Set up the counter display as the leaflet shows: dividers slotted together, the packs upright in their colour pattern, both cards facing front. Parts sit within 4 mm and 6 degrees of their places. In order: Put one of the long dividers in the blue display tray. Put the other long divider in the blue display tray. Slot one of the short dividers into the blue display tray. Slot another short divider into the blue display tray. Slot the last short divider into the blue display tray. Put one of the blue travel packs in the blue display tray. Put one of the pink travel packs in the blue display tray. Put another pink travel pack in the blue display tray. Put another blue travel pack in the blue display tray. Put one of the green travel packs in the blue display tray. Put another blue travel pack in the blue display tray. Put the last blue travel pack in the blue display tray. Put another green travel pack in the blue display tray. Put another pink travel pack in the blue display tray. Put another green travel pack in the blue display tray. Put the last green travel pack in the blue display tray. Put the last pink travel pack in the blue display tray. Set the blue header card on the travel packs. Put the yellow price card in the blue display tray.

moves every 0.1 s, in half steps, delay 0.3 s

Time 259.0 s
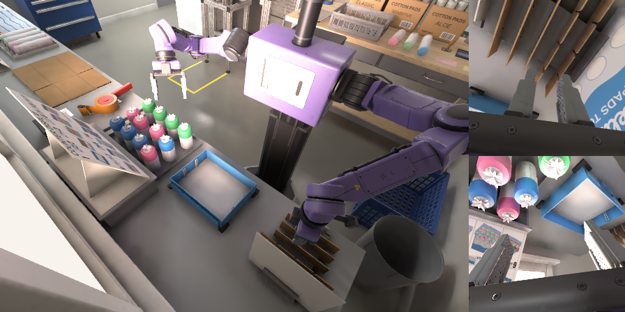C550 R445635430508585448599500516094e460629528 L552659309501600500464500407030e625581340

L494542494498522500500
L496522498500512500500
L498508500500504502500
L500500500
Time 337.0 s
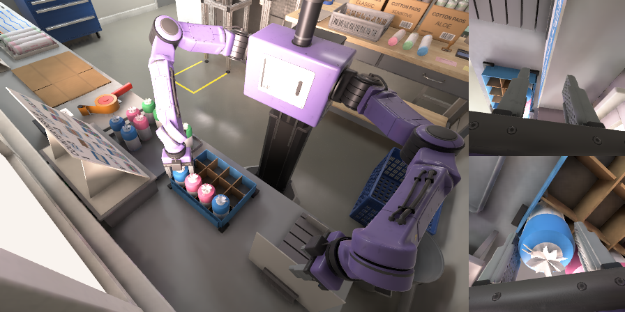C550 R457681375500600500600500509067e446583446 L543636286475595521436500423045e614591335

R500430502500500500508
R499406516e499454542
R499408538e494456558
R495440572e484466579
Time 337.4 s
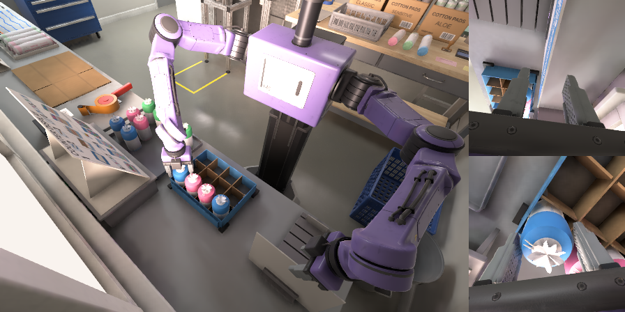C550 R457677375500600500600500509068e446582447 L543636286475595521436500423045e614591335

R490478600e477480596
R489504618e474498608
R491508622
R491508624
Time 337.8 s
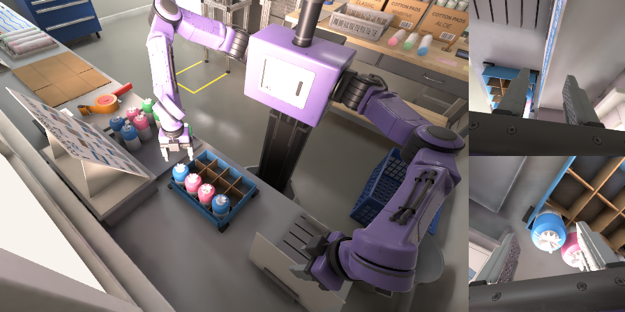C550 R456663383500600500600500509075e445574457 L543636286475594521436500423045e614591335

R493508624
R493510624e498546636
R493510620502502500500e505572641
R494508602e511592623
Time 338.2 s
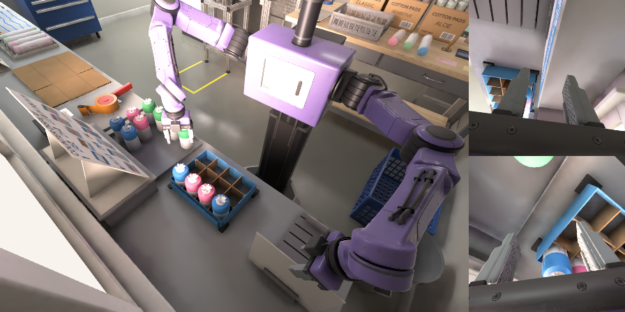C550 R454664406500600499600500509075e441574479 L543636286475595521436500423045e614591335

R498506578502500500500e516602602
R501504544e512574557
R501504518
R500502504
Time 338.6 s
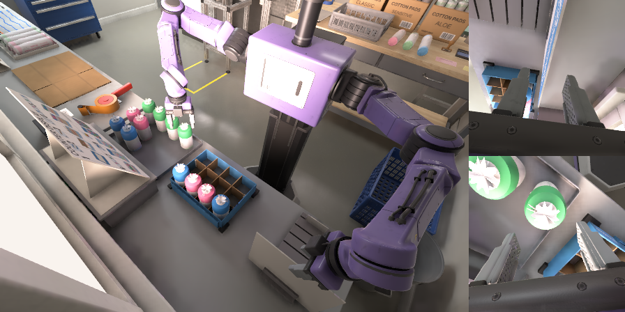C550 R453665427500600499600500508075e442587505 L543636287475595521436500423045e614591335

hold
hold
R500526502
R502552502
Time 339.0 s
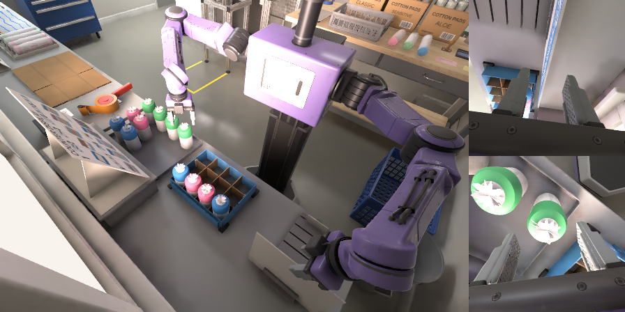C550 R453666430500600500600500509075e443597513 L543636286475595521436500423045e614591335

R502568500
R500562498
R500550500
R500534500
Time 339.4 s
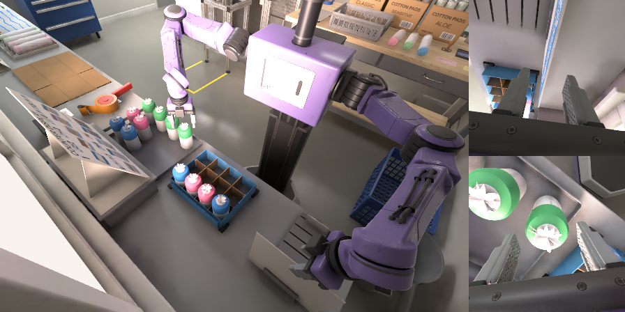C550 R453672431500600500600500509075e443595511 L543636287475595521436500423045e614591335

R500518502
hold
hold
R500500498500500500481
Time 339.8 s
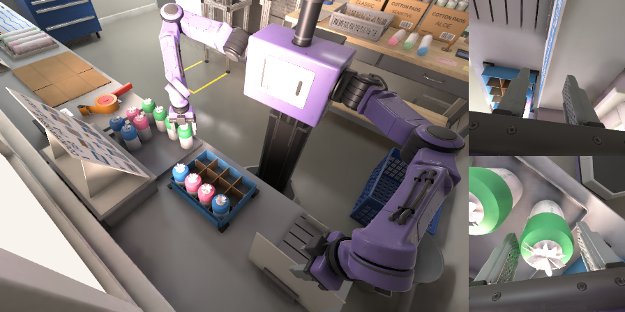C550 R453680430500600500600500509075e441593507 L543636286475595521436500423045e614591335

hold
R500500500
hold
R500492500
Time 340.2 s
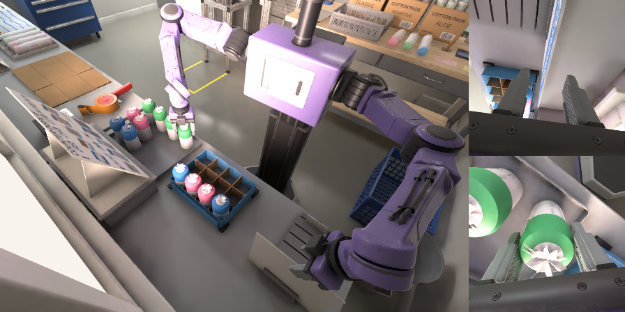C550 R453681430500600500600500509064e441593507 L543636286475595521436500423045e614591335

R500462500500500500495e506512521
R502428498
R513404485
R525402468
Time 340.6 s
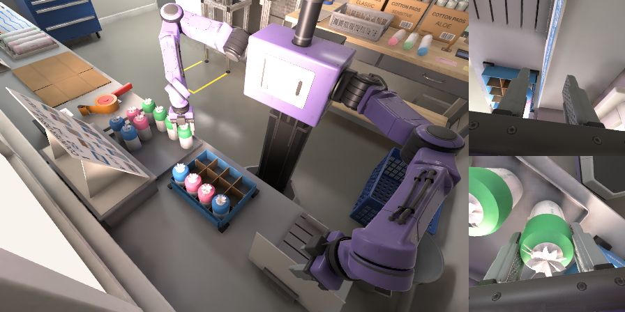C550 R453680430500600500600500509060e441593507 L543636286475595521436500423045e614591335

R543424439
R559452416e497392385
R570474401
R574484397
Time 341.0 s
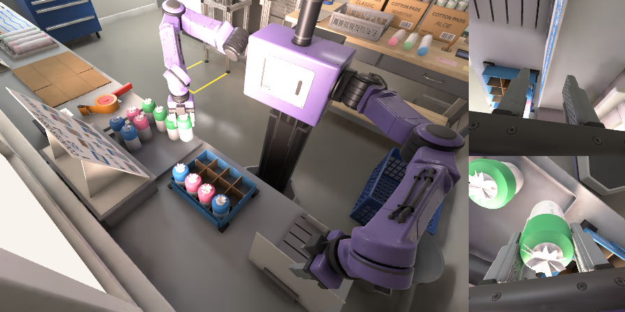C550 R455663427500600500600500509060e442590508 L543636287475595521436500423045e614591335

R574486399
R574486399e528464376
R574486399e531476382
R574488397e537484386
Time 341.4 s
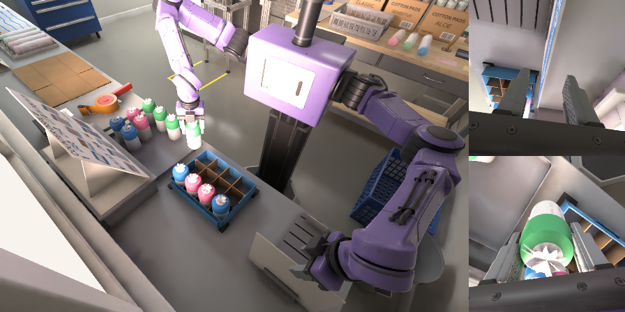C550 R468658409499600501600501509060e443571484 L543636286475595521436500423045e614591335

R576488398e544488391
R576488399e550496396
R574488399e554502402
R574488399e559508406
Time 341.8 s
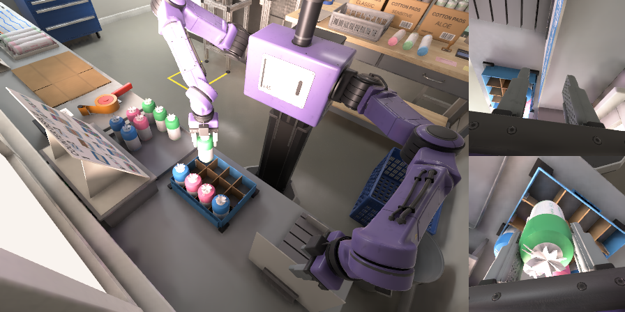C550 R481656390500600501600500509060e449564461 L543636286475595521436500423045e614591335

R574488399e563514411
R572488401e565520417
R563490415e557520430
R549492434e548518448
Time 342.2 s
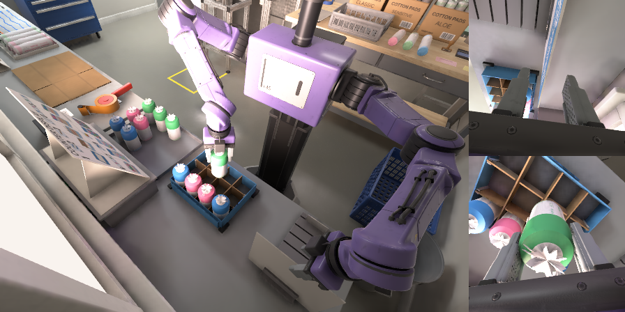C550 R495653371500600501600500509060e459564442 L543636286475595521436500423045e614591335

R529496462e528512472
hold
hold
hold
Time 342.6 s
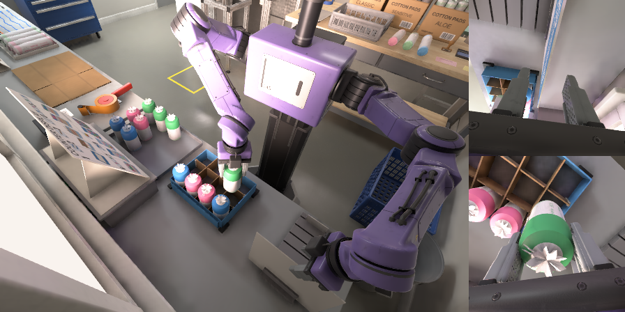C550 R505651356500600501600500509060e470568428 L543636286475595521436500423045e614591335

hold
R500532500
R500566500
R500594500
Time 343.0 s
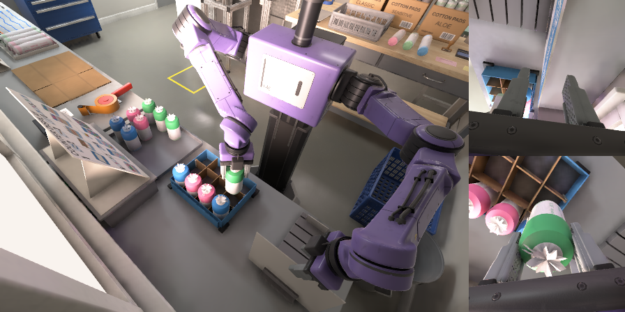C550 R506651355500600500600500509060e472569427 L543636286475595521436500423045e614591335

R500602500e498550474
R500600500e498552476
R500590502e500548478
R500566502e503534484
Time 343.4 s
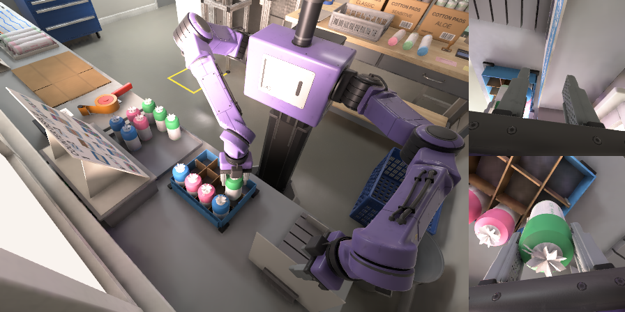C550 R506661355500600500600500509060e472573424 L543636286475595521436500423045e614591335

R500542502e503522490
R500520500e500512496
R500508500500500500510
R500502500500500500507
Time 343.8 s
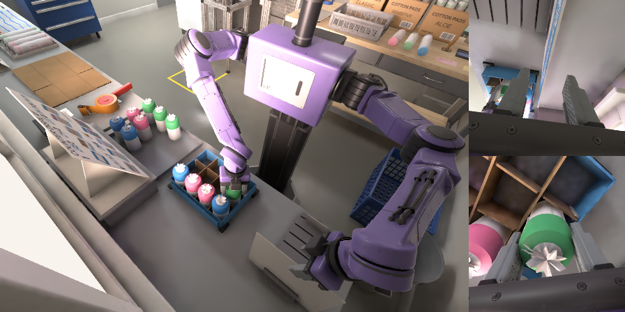C550 R506679355500600500600500509060e472582420 L543636286475595521436500423045e614591335

hold
hold
R500492500
R500462500
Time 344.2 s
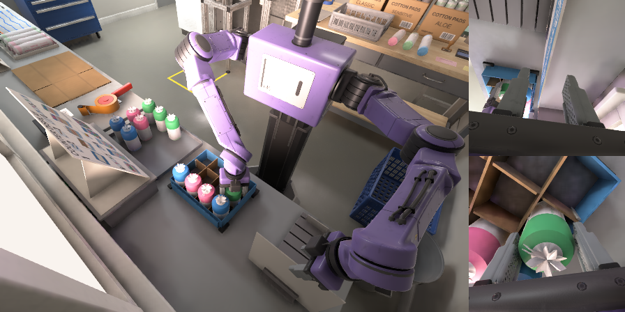C550 R506681355500600500600500509067e472583419 L543636286475595521436500423045e614591335

R500428500
R496398502e492448527
R489394509500500500508e485446535
R460420527e466456548
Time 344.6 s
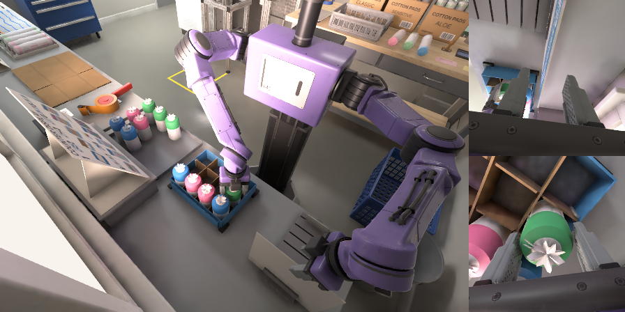C550 R506677355500600500600500509067e472582420 L543636286475595521436500423045e614591335

R426458547e447468560
R403488559e435484567
R395502564e432494571
R397506566e436498573
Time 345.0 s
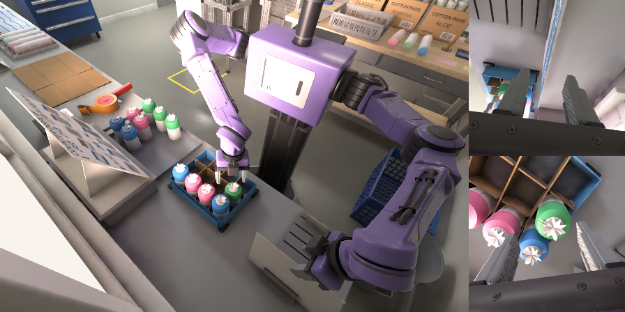C550 R502660358500600499600500509075e469572426 L543636286475594521436500423045e614591335

R397508566e442500578
R397508566e446506578
R395508566e450510580
R395508566e456512581
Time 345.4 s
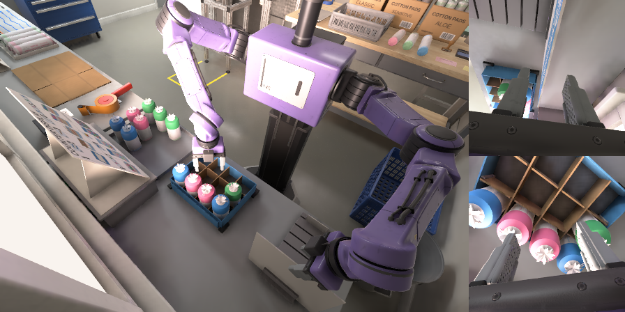C550 R483660370500600499600500509075e457570440 L543636286475595521436500423045e614591335

R395508564e462516577
R397508564e466520580
R397506564e470524580
R397508566e474526578
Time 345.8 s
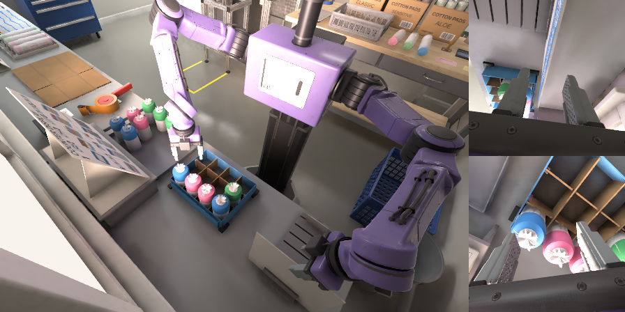C550 R466661380500600499600500509075e447571455 L543636286475595521436500423045e614591335

R397508566e480524573
R397508564e485526569
R397508564e487530565
R397508564e490532557
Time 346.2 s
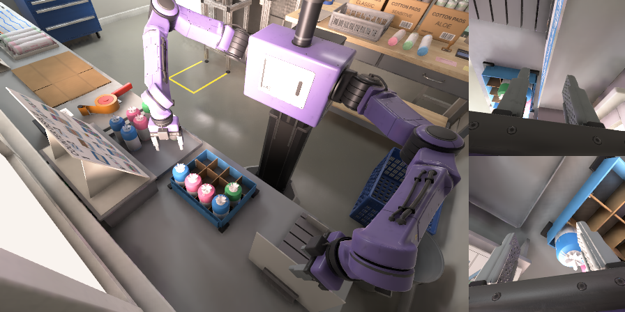C550 R444662394501600500600500509075e441576470 L543636286475595521436500423045e614591335

R397508564e494528554
R397508564e496528546
R397506564
R397506564
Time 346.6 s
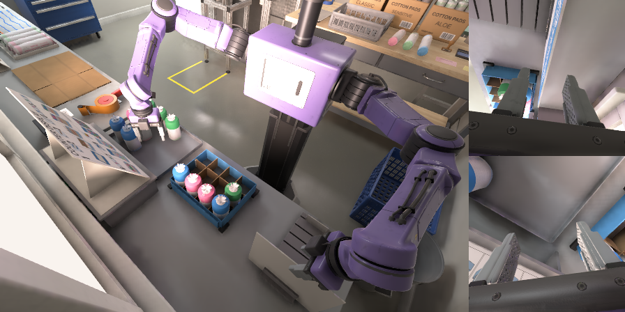C550 R424664406501600500600499509075e438581483 L543636286475595521436500423045e614591335

R399506562
R416506554
R435504541
R462502523
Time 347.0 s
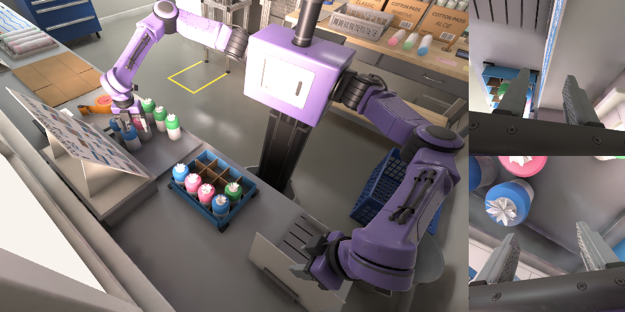C550 R405665418501600500600499509075e438586491 L543636286475595521436500423045e614591335

hold
hold
hold
hold
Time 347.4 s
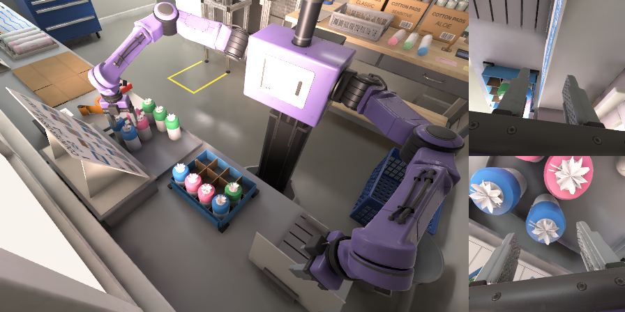C550 R394666425501600500600499509075e438588493 L543636286475595521436500423045e614591335

hold
R500526500
R500552500e495518492
R500568500e493524487
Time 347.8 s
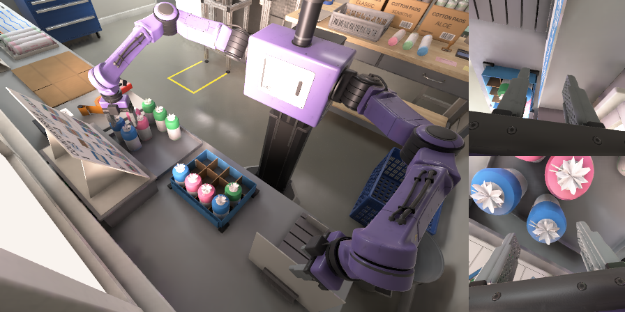C550 R394666425500600500600500509075e438588493 L543636286475595521436500423045e614591335

R498562500
R498548500
R500534500
R502518500
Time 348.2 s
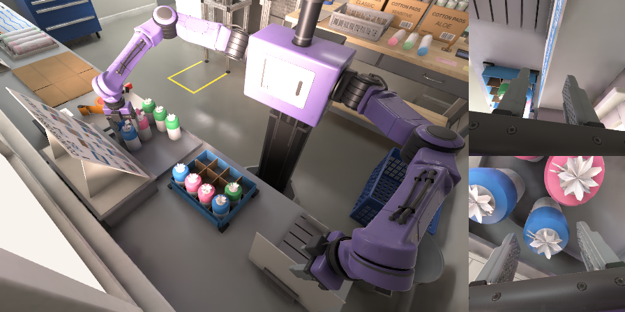C550 R394675425500600500600500509075e437591491 L543636286475595521436500423045e614591335

hold
hold
R500500500500500500481
hold
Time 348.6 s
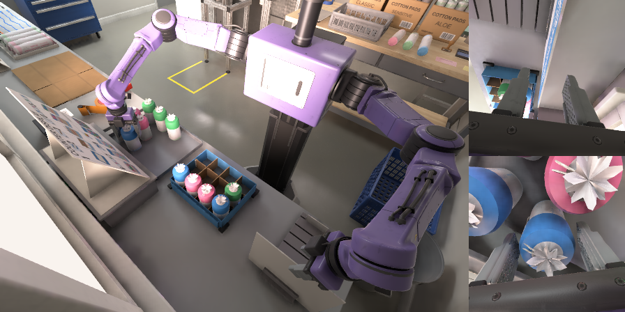C550 R394681425500600500600500509075e436593489 L543636286475595521436500423045e614591335

hold
hold
R500494500500500500495
R500460500
R504424500
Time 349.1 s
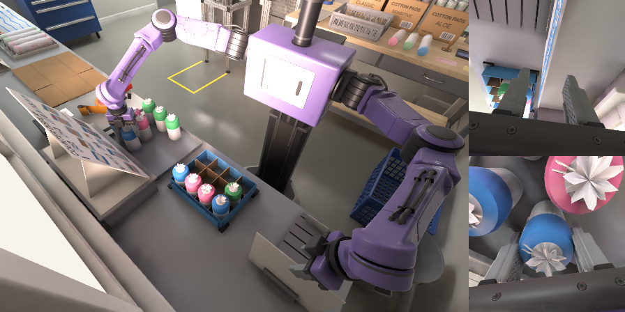C550 R394681425500600500600500509060e436593489 L543636286475595521436500423045e614591335

R519396489
R540394477
R567412461e508472507
R590438447
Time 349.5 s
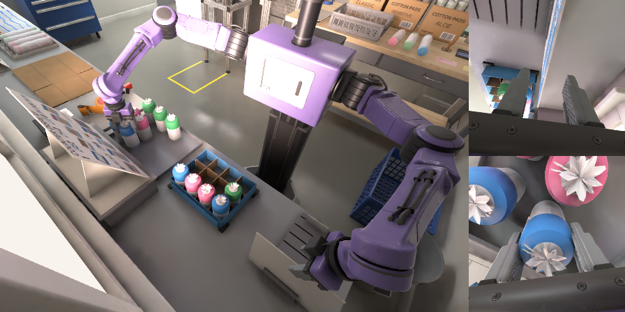C550 R393675425500600500600500509060e437591491 L543636286475595521436500423045e614591335

R603458440
R607464436
R609466436e507464464
R609468436e507464458
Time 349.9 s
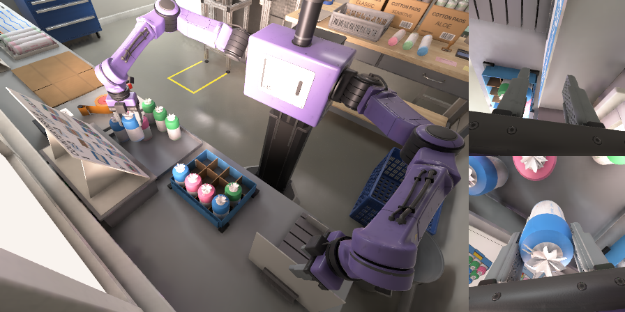C550 R407657417499600500600501509060e439585493 L543636286475595521436500423045e614591335

R609468436e510462453
R609468436e514458445
R609468436e519456439
R609468436e523458436
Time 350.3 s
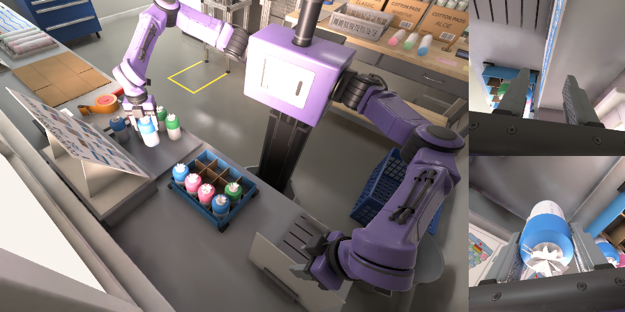C550 R427651405499600500600501509060e440578487 L543636286475595521436500423045e614591335

R609468436e527458432
R609468436e533460430
R609468436e538462427
R609468436e542466427
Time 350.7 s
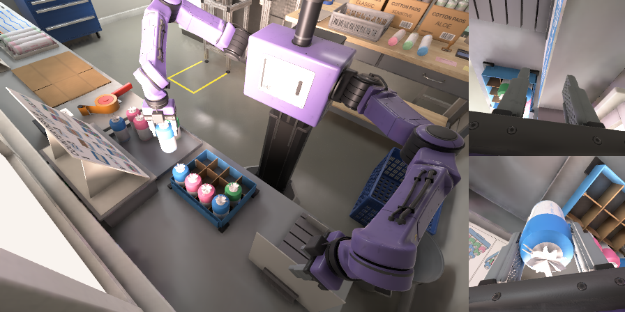C550 R447645393499600500600500509060e443570476 L543636286475595521436500423045e614591335

R609468436e546470427
R609468436e552474428
R607470438e556478428
R601478442e555484432
